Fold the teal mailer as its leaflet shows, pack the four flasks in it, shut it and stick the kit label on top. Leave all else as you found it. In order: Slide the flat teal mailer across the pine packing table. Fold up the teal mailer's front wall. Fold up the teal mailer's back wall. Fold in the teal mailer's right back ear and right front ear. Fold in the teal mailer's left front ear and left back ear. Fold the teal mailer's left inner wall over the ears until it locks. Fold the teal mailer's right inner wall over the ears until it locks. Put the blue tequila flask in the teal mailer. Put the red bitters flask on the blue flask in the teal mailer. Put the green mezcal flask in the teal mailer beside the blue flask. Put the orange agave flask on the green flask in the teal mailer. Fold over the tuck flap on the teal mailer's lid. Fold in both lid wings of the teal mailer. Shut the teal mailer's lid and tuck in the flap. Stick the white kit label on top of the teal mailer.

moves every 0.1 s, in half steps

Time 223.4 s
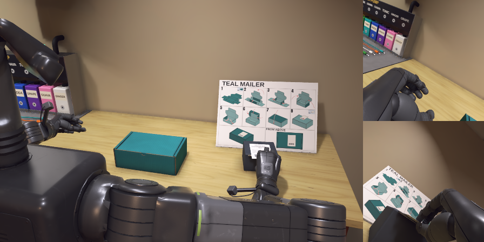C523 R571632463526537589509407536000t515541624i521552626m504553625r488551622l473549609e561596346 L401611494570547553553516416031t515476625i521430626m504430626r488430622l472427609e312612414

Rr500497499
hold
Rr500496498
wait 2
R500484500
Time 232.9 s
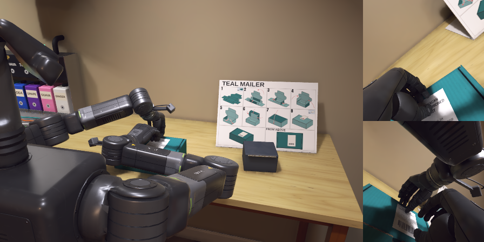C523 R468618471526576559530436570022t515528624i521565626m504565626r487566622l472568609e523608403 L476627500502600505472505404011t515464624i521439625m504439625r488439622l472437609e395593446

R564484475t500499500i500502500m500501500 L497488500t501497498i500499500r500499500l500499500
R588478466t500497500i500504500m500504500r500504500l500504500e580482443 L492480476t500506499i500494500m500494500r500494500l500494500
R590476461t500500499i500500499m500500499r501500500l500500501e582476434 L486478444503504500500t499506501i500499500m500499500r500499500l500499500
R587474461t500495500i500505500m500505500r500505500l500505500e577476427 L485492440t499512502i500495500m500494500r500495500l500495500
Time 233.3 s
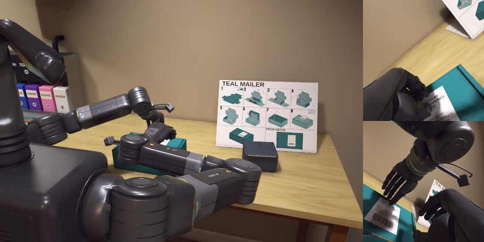C523 R484615465526576559531436570028t515526625i521568626m504568625r487569622l472571609e537605393 L475624496501600506471506404015t516465623i521435625m504435625r488435622l472433609e392593447

R585476461t500499500i500501500m500501500r501500500l501500500e573476420 L485510460t499512502i500493500m500493500r500493500l500493500
R586476465t500494500i500506500m500506500r500506500l500506500e570474415 L491518481
R588478466t500495500i500505500m500505500r500505500l500505500e564472409 L495520493t500506500
R560484476i500504500e541480434 L500512497
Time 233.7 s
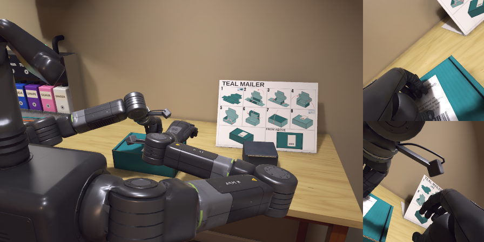C523 R502610458526576559530435570037t515521624i521573625m504573625r488574622l472576609e551600375 L473627490501600506471506405033t515477624i521429626m504429625r488428622l472426609e389595448

R525492488 Lt501500500i500501500m500501500r500501500l500501500
L494494486
L489478474t502502501i500499500m501500500r500499500l500499500
L489482468500500500500i500499500m500499500r500499500l500499500
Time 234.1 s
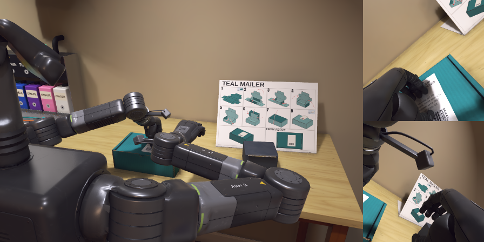C523 R505610457526577559531436570041t515519625i521575626m504575625r488576622l473578609e553599371 L473626488501600505471506405032t515477624i521429626m504429625r488429622l472427609e388595448

L489498471t500501500e487500502
L492514479e489506501
L497516492
L499512499
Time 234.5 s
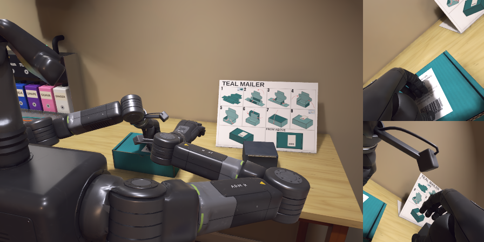C523 R505610456526576559531436570041t515519625i521575626m504575625r488576622l473578609e553599371 L471626484501600506471506405034t515478624i521428626m504428625r488428622l472426609e386596448

Lt500501500
L490486499
L480462498t500502500i500498500m500498500r500498500l500498500
L462446495
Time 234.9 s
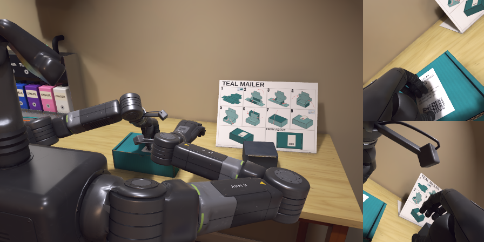C523 R505610457526577559531436570041t515519625i521575626m504575625r488576622l472578609e553599372 L470624484501600505471505405036t515479624i521428626m504428625r488428622l472426609e385595448

L439446490
L417452487t500503500i500497500m500497500r500497500l500497500
L405458486t500501500i500499500m500499500r500499500l500498500e415486504
L399460486t500504500i500496500m500496500r500496500l500496500e411486500
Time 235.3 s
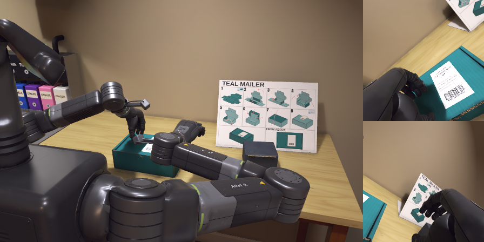C523 R505610457526576559531436570041t515519625i521575626m504575625r488576622l472578609e553599372 L455614482501600506471506405041t515481624i521425626m504425625r488425622l472423609e371592450

L397460485t500501500i500499500m500499500r500499500l500499500e411486494
L399462483t500505500i500495500m500495500r500495500l500495500
L400462485
L429474489
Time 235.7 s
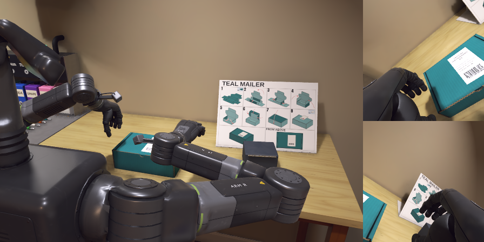C523 R505610457526576559531436570041t515519625i521575626m504575625r488576622l472578609e554599371 L434607479501600506471506405049t515485624i521421626m504421625r488420622l472418610e353590447

L469488496
hold
hold
L500498497
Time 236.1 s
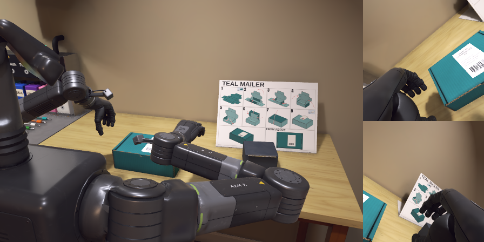C523 R505610457526577559531436570041t515519625i521575626m504575625r488576622l472578609e553599371 L430605478501600506471506405051t515486624i521420626m504420625r488419622l472417609e350589447

hold
hold
R496496496 L500496497
L500498497
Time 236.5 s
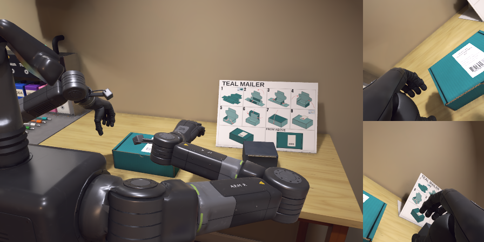C523 R505610457526576559531436570041t515519625i521575626m504575625r488576622l472578609e553599372 L430605478501600506471506405051t515486624i521420626m504420625r488419622l472417609e350589447

L500498497
hold
hold
hold
